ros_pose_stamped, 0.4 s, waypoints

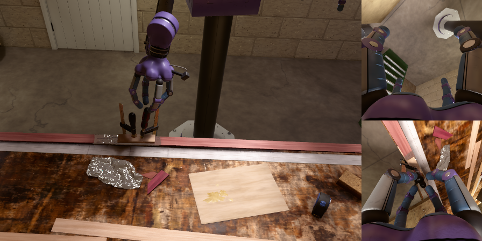R 701 -435 188, 24 -22 -95, 16 -95 26, 39, tips 0 -29 179, 29 0 179, 0 29 179, -29 0 179. L 329 364 399, 0 0 -100, 0 -100 0, 195, tips 0 110 179, 110 0 179, 0 -110 179, -110 0 179. Camera 1569 -492 942, -71 14 -69, 16 99 4
right_pose: {position: {x: 0.7014, y: -0.4350, z: 0.1880}, orientation: {x: 0.982, y: 0.096, z: 0.112, w: 0.121}}
right_gripper: {position: 0.0389}
right_thumb: {thumb_x: 0.0000, thumb_y: -0.0293, thumb_z: 0.1789}
right_index: {index_x: 0.0294, index_y: 0.0000, index_z: 0.1789}
right_middle: {middle_x: 0.0000, middle_y: 0.0292, middle_z: 0.1790}
right_ring: {ring_x: -0.0292, ring_y: 0.0000, ring_z: 0.1791}
left_pose: {position: {x: 0.3287, y: 0.3636, z: 0.3987}, orientation: {x: 1.000, y: 0.000, z: 0.000, w: 0.000}}
left_gripper: {position: 0.1954}
left_thumb: {thumb_x: 0.0000, thumb_y: 0.1098, thumb_z: 0.1788}
left_index: {index_x: 0.1099, index_y: 0.0000, index_z: 0.1788}
left_middle: {middle_x: 0.0000, middle_y: -0.1099, middle_z: 0.1788}
left_ring: {ring_x: -0.1099, ring_y: 0.0000, ring_z: 0.1788}

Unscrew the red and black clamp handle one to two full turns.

right_pose: {position: {x: 0.7009, y: -0.4388, z: 0.1679}, orientation: {x: 0.983, y: -0.120, z: 0.106, w: 0.095}}
right_gripper: {position: 0.0380}
right_thumb: {thumb_x: 0.0000, thumb_y: -0.0294, thumb_z: 0.1789}
right_index: {index_x: 0.0285, index_y: 0.0000, index_z: 0.1789}
right_middle: {middle_x: 0.0000, middle_y: 0.0283, middle_z: 0.1790}
right_ring: {ring_x: -0.0283, ring_y: 0.0000, ring_z: 0.1790}
left_pose: {position: {x: 0.3286, y: 0.3636, z: 0.3987}, orientation: {x: 1.000, y: 0.000, z: 0.000, w: 0.000}}
